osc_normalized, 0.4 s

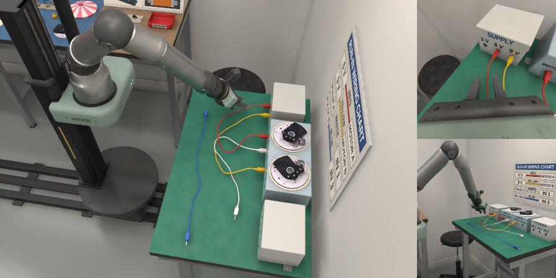R 596 44 73, 57 38 -72, 56 -83 1, 27. Camera 616 -885 1042, -9 60 -79, 99 16 0

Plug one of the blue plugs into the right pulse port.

[-0.235, -0.090, 0.004, 0.014, -0.005, 0.432, 0.51]
